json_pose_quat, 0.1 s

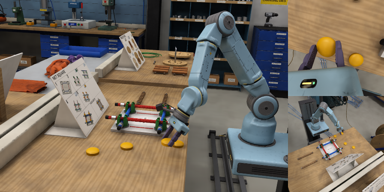R 462 270 72, 50 23 -84, 42 -91 0, 51. Camera 388 1427 616, 14 -94 -31, -99 -16 4
{"arm": {"position": [0.462, 0.270, 0.072], "rotation": [0.062, -0.935, -0.207, -0.280], "gripper": 0.051}}

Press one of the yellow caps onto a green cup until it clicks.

{"arm": {"position": [0.466, 0.219, 0.087], "rotation": [0.061, -0.936, -0.207, -0.279], "gripper": 0.042}}
